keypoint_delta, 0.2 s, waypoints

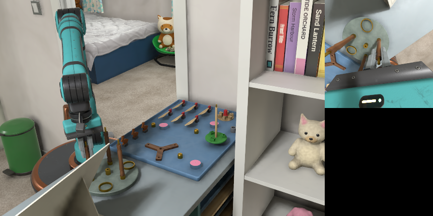R -274 589 965, 0 100 0, -91 0 -41, 14. Camera 1494, -2 42 91, 100 6 0

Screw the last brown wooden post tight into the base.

R501500500514499507487499494
